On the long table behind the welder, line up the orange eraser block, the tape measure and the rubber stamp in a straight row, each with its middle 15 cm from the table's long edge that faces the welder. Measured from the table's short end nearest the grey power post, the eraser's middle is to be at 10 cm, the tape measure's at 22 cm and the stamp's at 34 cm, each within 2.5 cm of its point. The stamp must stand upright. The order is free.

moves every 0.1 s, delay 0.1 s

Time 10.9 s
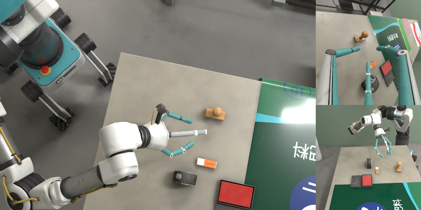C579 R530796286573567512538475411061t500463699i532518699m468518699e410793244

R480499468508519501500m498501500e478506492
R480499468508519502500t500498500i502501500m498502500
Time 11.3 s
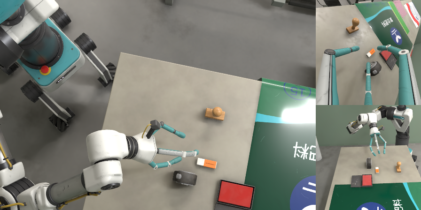C579 R523796273574567502516485402066t500460699i534519699m466520699e402794240

R481499469508519502500m498501500
R482499470508518501500t500498500i502501500m498501500
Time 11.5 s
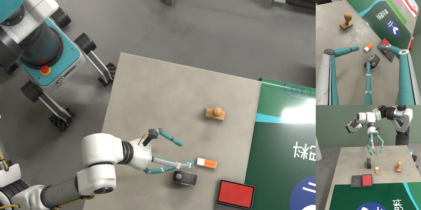C579 R519796267573568496504490401068t500459699i535520699m465520699e399794239

R484498473507517501500
R486499477505514501500
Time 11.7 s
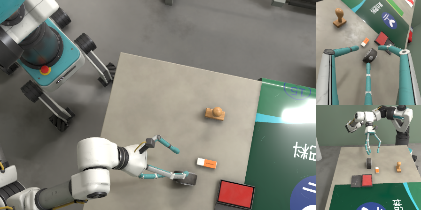C579 R516796261572569492493495400071t500458699i536521699m464521699e395794238

R490499484504511501500
R493499489503508501500
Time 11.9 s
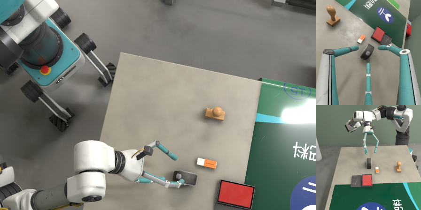C579 R513796257571570488485498401071t500458699i536521699m464521699e393794237

R497498495
R499498498
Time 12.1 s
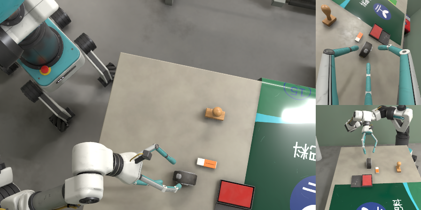C579 R512796255570570486480500402071t500458699i536521699m464521699e392793237

hold
hold
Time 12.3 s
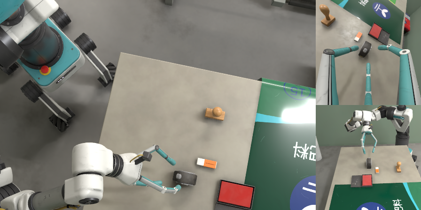C579 R512796254570570486479501402071t500458699i536521699m464521699e392793237

hold
R504505501499500500500
R508511500
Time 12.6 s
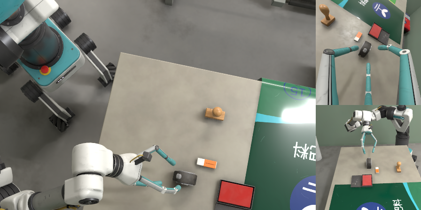C579 R512796254570570486479501402071t500458699i536521699m464521699e392793237

R514521499
R518526499i499500500
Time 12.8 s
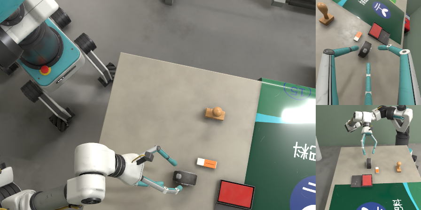C579 R513799254570570485479500402071t500458699i536521699m464521699e392794237

R519527498t500505500i494497499m506496499
R517523498t500502500i498499500m502499500
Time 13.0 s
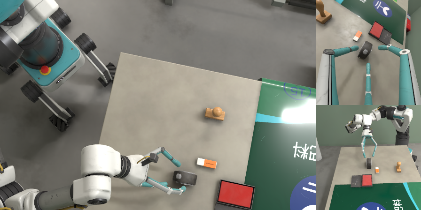C579 R517804253569570485479500402071t500458699i536521699m464521699e393796238

R512518499t500504500i497498500m504498500
R509513500t500504500i495497500m505497500
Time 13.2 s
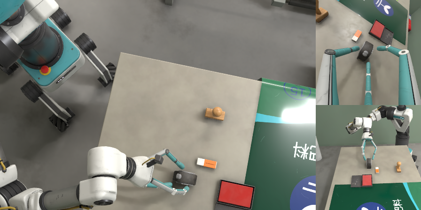C579 R520808252570570485479500402064t500461699i533519699m467519699e394798239

R505507500t500512498i484491497m515491497
R503502500t500501500i498499500m501499500
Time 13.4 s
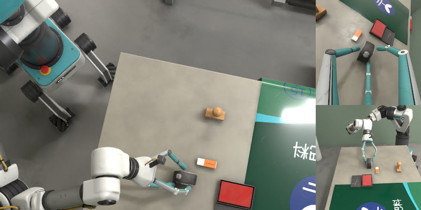C579 R521811252570570485479500402057t500464699i530517699m470517699e395799239

Rt500497501i505503501m495503501
Rt500497502i501500502m499501502
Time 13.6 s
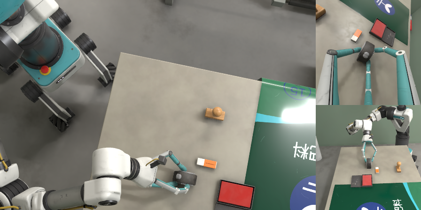C579 R522811252570570485479500402048t500467698i525515698m474515698e395800240

Rt500499501i491495501m509495501
Ri490494500
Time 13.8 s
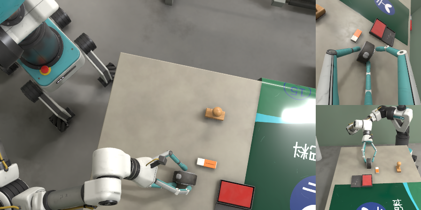C579 R522811252570570485479500402053t500465700i527516700m472516699e395800240

Rt500506499i496498499m504498499
Rt500517496i488493495m512493495
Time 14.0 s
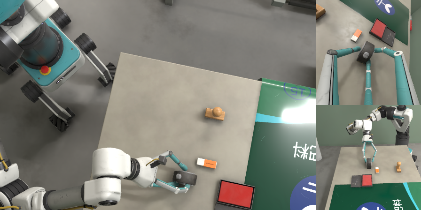C579 R522811252570570485479500402042t500465700i520512700m479512700e395800240

Rt500525494i478487491m522487491
Rt500524493i476485490m523485490
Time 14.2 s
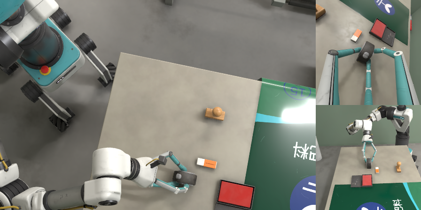C579 R522811252570570485479500402033t500471698i516512698m484512697e395800240

Rt500524493i483484492m517485493
R499497502t500526493i491483495m509484495
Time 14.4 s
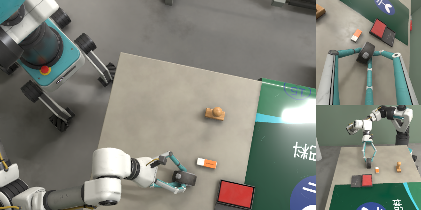C579 R522811252570570485479500402023t500472698i506511695m492511695e395800240

R500490502t500524494i495482496m507484496
R500482502i496481496m506483496
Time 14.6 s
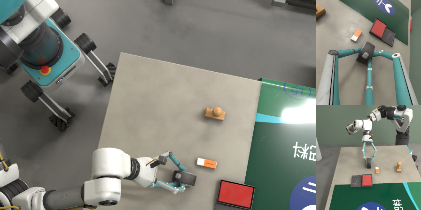C579 R522811252570570485479500402023t500472698i506511695m493510695e395800240

R500477501
R499478502t500525493i496481496m504483496
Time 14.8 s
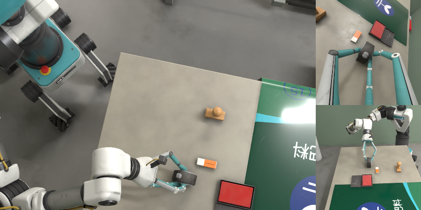C579 R522808252570570485479500402022t500471699i506510696m493510696e396799240

R499485502i497481496m503483496
R500491502
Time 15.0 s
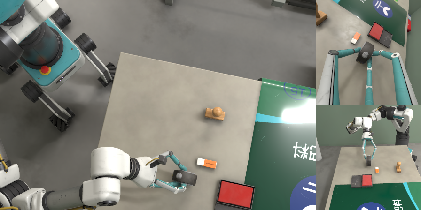C579 R522805252570570485479500402022t500470699i506509696m493509696e397797239

Ri499480495m502483496
hold
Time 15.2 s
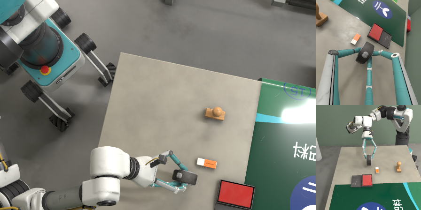C579 R522803252570570485479500402022t500470699i506509696m493509696e397796239

Rt500526492i500480495m501482496
R500498503
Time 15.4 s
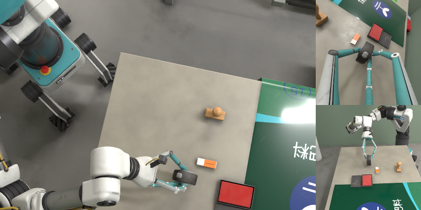C579 R522804252570570485479500402022t500470699i507509696m492509696e397796239

R499496509t500527492i501480496m500482497e503505503
R498494518
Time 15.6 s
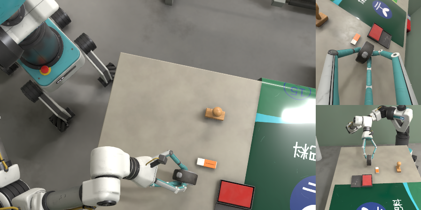C579 R522803252570570485479500402022t500469699i507508696m492508696e397796239

R496490533
R495487546
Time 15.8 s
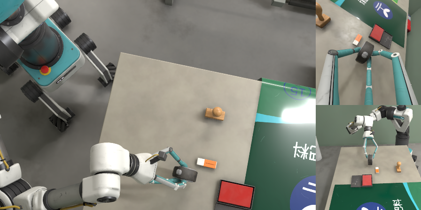C579 R521803256570570485479500402022t500469699i507508696m492508696e398796240

R494487556500499500500i502481497m500482497
R494489562500498500500
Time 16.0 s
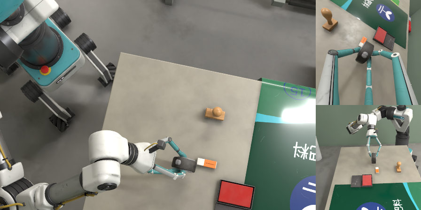C579 R521801264570570485479500402022t500469699i507508696m492508696e401795240

R493493564500497500500
R493495565500496500500
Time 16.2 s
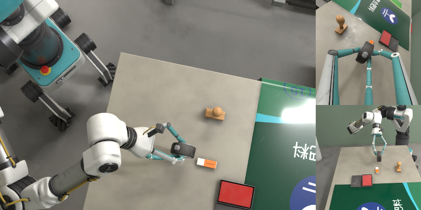C579 R520799275570570486481500402023t500469699i507508696m492508696e405794242

R493500564500496500500
R494503562500497500500
